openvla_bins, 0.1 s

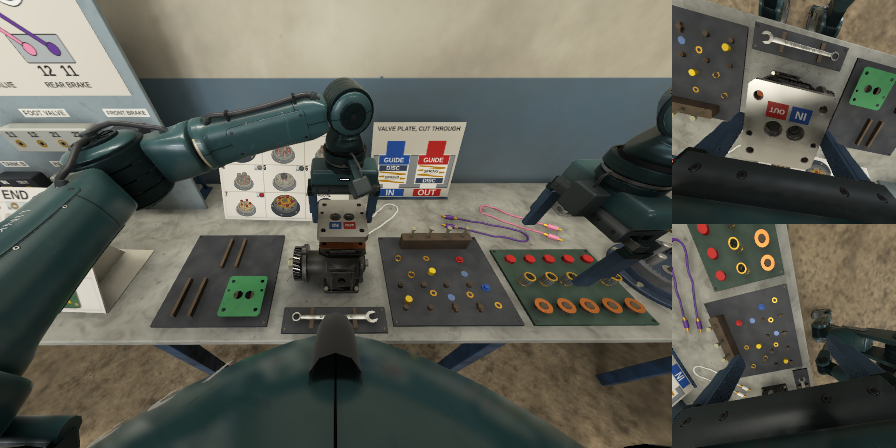R 348 34 354, 0 70 72, 1 72 -70, 110. L 13 -17 460, -1 69 72, -100 0 -1, 99. Base. Head 0 46. Camera 1324, 0 -70 -72

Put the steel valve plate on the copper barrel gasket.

128 128 128 128 128 128 255 128 129 129 127 128 127 203 128 128 128 128 128
